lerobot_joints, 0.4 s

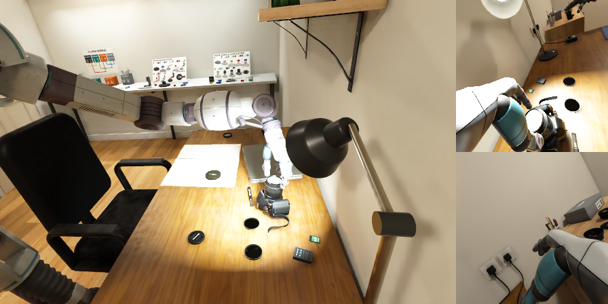R joints -16 15 37 118 50 -18 49, 460 -577 917, 88 32 -35, 39 -90 17, 119, tips 21 -14 152, 30 130 154, 6 130 155. L joints 64 33 -44 71 80 -74 -46, 782 204 861, -11 1 -99, -38 92 5, 42, tips 21 -15 153, 22 -100 154, 9 -54 93. Torso joints 522. Base. Camera 571 -462 1348, 7 88 -47, 99 -13 -9
{"right_j1.pos": -16.4, "right_j2.pos": 15.2, "right_j3.pos": 37.2, "right_j4.pos": 118.1, "right_j5.pos": 50.4, "right_j6.pos": -17.8, "right_j7.pos": 49.4, "right_grip.pos": 100, "right_thumb_x.pos": 21.3, "right_thumb_y.pos": -13.6, "right_thumb_z.pos": 151.9, "right_index_x.pos": 29.9, "right_index_y.pos": 129.6, "right_index_z.pos": 153.6, "right_middle_x.pos": 5.7, "right_middle_y.pos": 130.3, "right_middle_z.pos": 154.5, "left_j1.pos": 64.2, "left_j2.pos": 33.5, "left_j3.pos": -43.8, "left_j4.pos": 71.4, "left_j5.pos": 79.6, "left_j6.pos": -74.5, "left_j7.pos": -46.3, "left_grip.pos": 35, "left_thumb_x.pos": 21.2, "left_thumb_y.pos": -15.2, "left_thumb_z.pos": 153.3, "left_index_x.pos": 21.6, "left_index_y.pos": -99.8, "left_index_z.pos": 154.4, "left_middle_x.pos": 8.8, "left_middle_y.pos": -54.4, "left_middle_z.pos": 92.6, "t1.pos": 521.9, "forward.pos": 0.0, "left.pos": 0.0, "turn_left.pos": 0.0}

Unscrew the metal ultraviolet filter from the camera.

{"right_j1.pos": -16.5, "right_j2.pos": 15.3, "right_j3.pos": 37.2, "right_j4.pos": 118.1, "right_j5.pos": 50.5, "right_j6.pos": -17.7, "right_j7.pos": 49.4, "right_grip.pos": 100, "right_thumb_x.pos": 21.2, "right_thumb_y.pos": -13.5, "right_thumb_z.pos": 151.9, "right_index_x.pos": 30.0, "right_index_y.pos": 129.5, "right_index_z.pos": 153.6, "right_middle_x.pos": 5.7, "right_middle_y.pos": 130.2, "right_middle_z.pos": 154.5, "left_j1.pos": 75.4, "left_j2.pos": 22.6, "left_j3.pos": -48.5, "left_j4.pos": 45.0, "left_j5.pos": 89.3, "left_j6.pos": -99.5, "left_j7.pos": -95.8, "left_grip.pos": 35, "left_thumb_x.pos": 21.2, "left_thumb_y.pos": -15.3, "left_thumb_z.pos": 153.3, "left_index_x.pos": 21.6, "left_index_y.pos": -99.7, "left_index_z.pos": 154.4, "left_middle_x.pos": 8.8, "left_middle_y.pos": -54.4, "left_middle_z.pos": 92.7, "t1.pos": 521.7, "forward.pos": -0.1, "left.pos": -0.1, "turn_left.pos": 0.0}
